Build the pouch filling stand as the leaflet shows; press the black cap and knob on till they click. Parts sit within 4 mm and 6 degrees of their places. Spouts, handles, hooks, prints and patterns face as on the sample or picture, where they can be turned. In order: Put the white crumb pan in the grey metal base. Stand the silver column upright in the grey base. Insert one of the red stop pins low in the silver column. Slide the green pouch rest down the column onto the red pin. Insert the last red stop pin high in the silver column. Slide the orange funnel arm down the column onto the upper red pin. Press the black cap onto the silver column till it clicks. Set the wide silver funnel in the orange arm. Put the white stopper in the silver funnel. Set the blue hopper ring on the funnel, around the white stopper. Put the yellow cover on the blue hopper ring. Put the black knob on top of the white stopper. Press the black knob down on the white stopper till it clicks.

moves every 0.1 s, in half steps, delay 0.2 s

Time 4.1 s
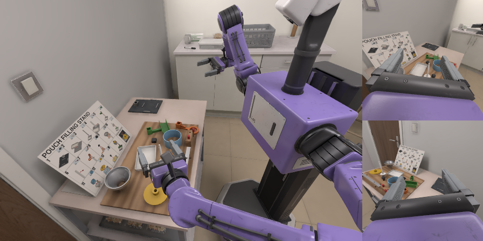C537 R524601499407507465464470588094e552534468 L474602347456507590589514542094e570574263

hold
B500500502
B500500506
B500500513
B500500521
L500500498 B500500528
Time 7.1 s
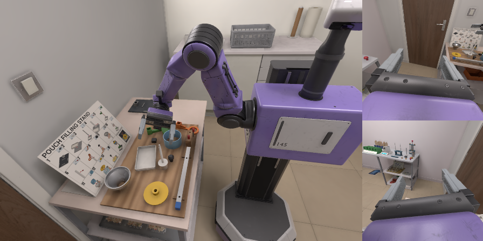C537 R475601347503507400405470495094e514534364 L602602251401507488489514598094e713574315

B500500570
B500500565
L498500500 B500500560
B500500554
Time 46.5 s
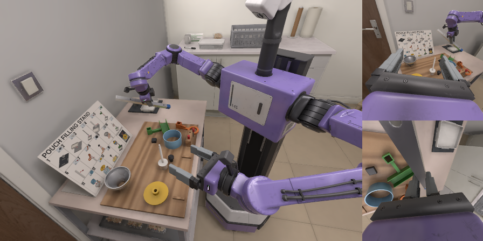C537 R448633464506588547493454588020e485580512 L494602336420507560560514578094e619574305

R453502540512538523500
R453502540512538523500
R453502542512536523500
R451502542514536525500
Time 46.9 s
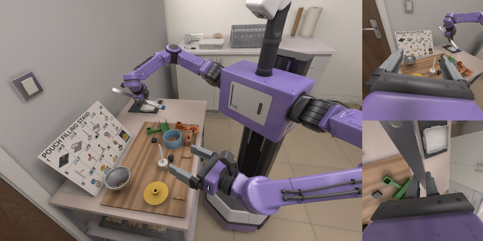C537 R439633472506585553525448581020e484580511 L494602336420507560560514578094e619574305

R451502540514536525500
R451502540512536525500
R451502540512534525500
R451502540512534527500
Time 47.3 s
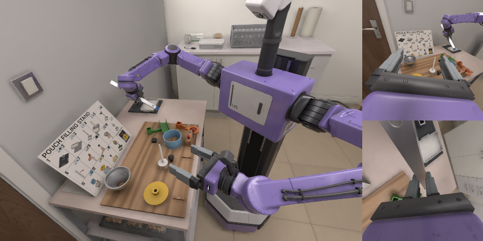C537 R430634480507581558550447568020e483580509 L494602336420507560560514578094e619574305

R451502540514534527500
R455500538512534527500
R470500527509522517500
R485498511505510510500
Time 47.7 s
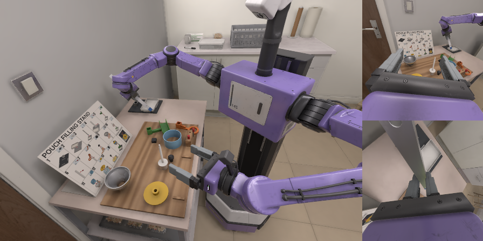C537 R421635488507577563572452551020e481581506 L494602336420507560560514578094e619574305

R498498502
hold
hold
hold
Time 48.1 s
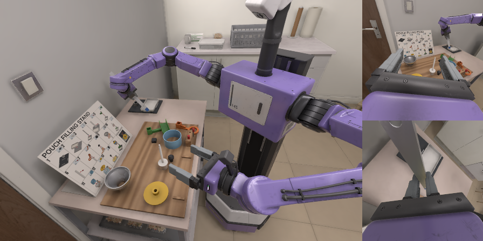C537 R419635489507576564576454546020e481581506 L494602336420507560560514578094e619574305

hold
R483500513505512510500
R466500529510524519500
R455500538514534527500
R453502540515534529500
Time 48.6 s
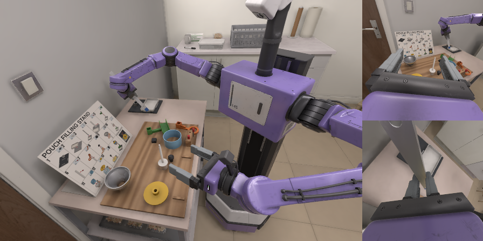C537 R417635491508575565581457540020e480582504 L495602336420507560560514578094e619574305

R455500540515532529500
R455500540515532529500
R457498540516532529500
R457498538516532529500
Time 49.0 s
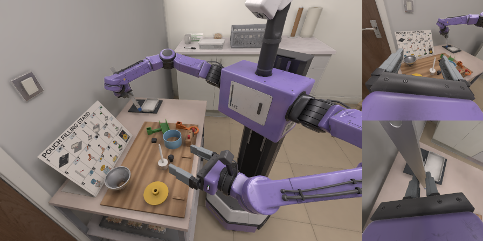C537 R409635498509571570592468521020e477583500 L494602336420507560560514578094e619574305

R459498538516532529500
R463498535516530529500
R468498531514526527500
R474498526512520523500
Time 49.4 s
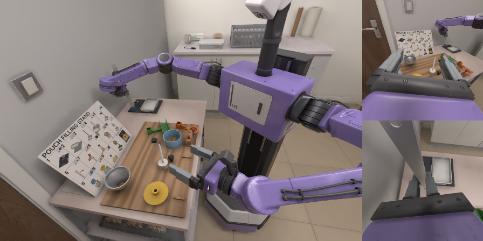C537 R401636506513565575599486496020e473587491 L494602336420507560560514579094e619574305

R483498517509514515500
R491498513507510509500
R493498507504506506500
R495496506504504506500
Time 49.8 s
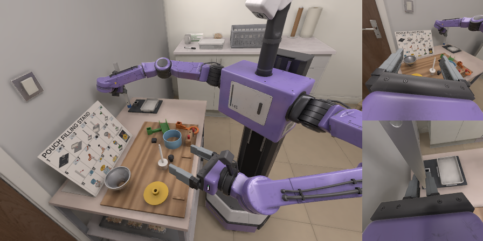C537 R397636509514562577599497485020e471590486 L494602336420507560560514578094e619574305

hold
hold
hold
hold
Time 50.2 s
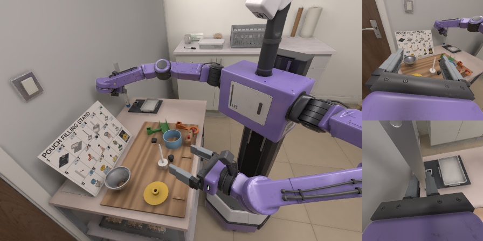C537 R396635510514561578599500483020e471592484 L494602336420507560560514578094e619574305

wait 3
R508500517
R517502537
R527504556
R532504564
R532502564500502500500
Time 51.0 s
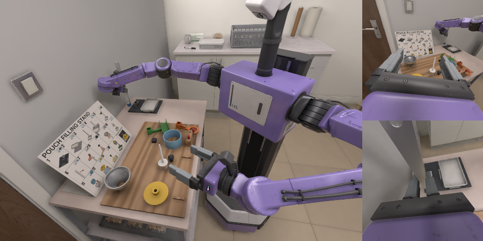C537 R399636516513561578599500483020e473590491 L494602336420507560560514578094e619574305

R527502556
R522502544
R517502533
R510506519
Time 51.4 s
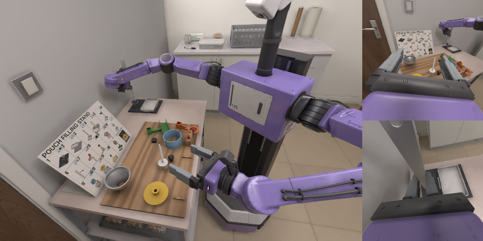C537 R403636525514561578598500482020e476589500 L494602336420507560560514578094e619574305

R505510508
R500512500
R500512498
R500512500
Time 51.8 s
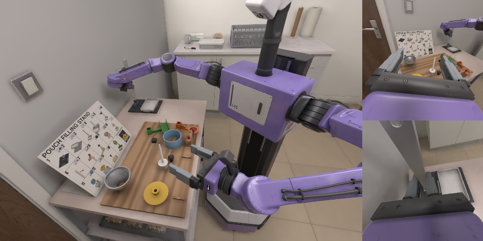C537 R405638529514561578598500482020e478590504 L494602336420507560560514578094e619574305

R500510500
R500506500
hold
hold
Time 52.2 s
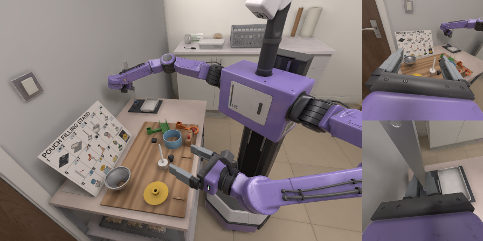C537 R405640529514561578598500482020e478591504 L494602336420507560560514578094e619574305

hold
R502508500
R502518500
R502526500
R500522500
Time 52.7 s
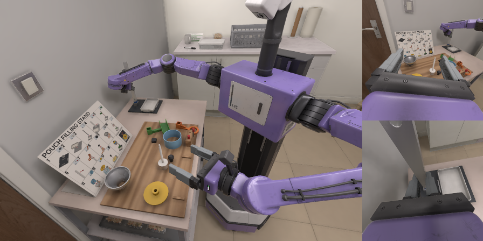C537 R405641529514561578598500482020e478591504 L494602336420507560560514578094e619574305

R500514500
R502508500500500500512
R500508502
hold
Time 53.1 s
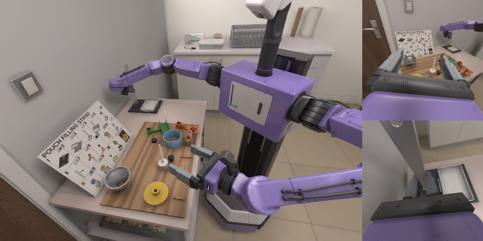C537 R405644528514561578598501482020e477593503 L495602336420507560560514578094e619574305

hold
hold
hold
hold
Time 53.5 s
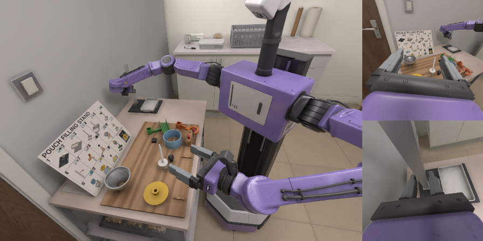C537 R405646529514561578598500482032e477593503 L494602336420507560560514578094e619574305

hold
hold
hold
hold
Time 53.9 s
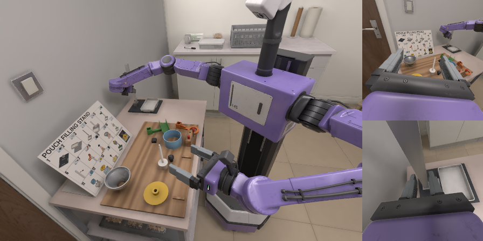C537 R405646529514561578598500482032e477593503 L494602336420507560560514578094e619574305

hold
hold
hold
hold
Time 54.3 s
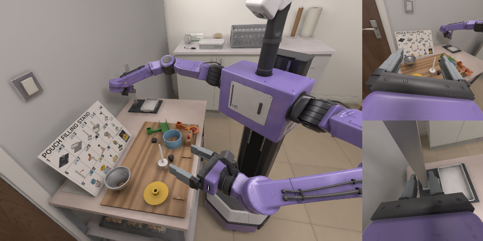C537 R405645529514561578598500482032e477593503 L495602336420507560560514578094e619574305

hold
hold
hold
hold
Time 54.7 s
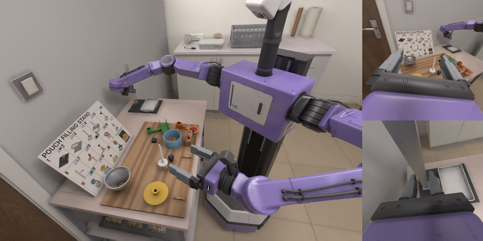C537 R405645529514561578598500482032e477593503 L495602336420507560560514578094e619574305

hold
hold
hold
R500496498
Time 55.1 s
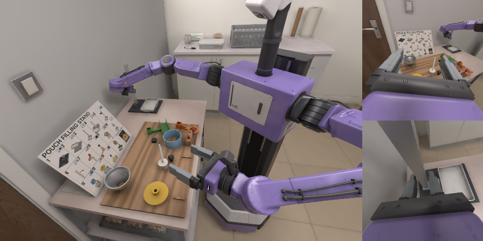C537 R405645529514561578598500482032e477593503 L495602336420507560560514578094e619574305

R499482484
R495464468
R496452454498498498500
R500450448496496494500
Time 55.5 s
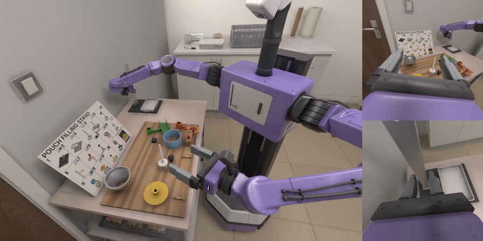C537 R405644527514561578598500482032e477592502 L494602336420507560560514578094e619574305

R510466447491490483500
R520486448484484473500
R526502452479480468500
R530506453479478468500
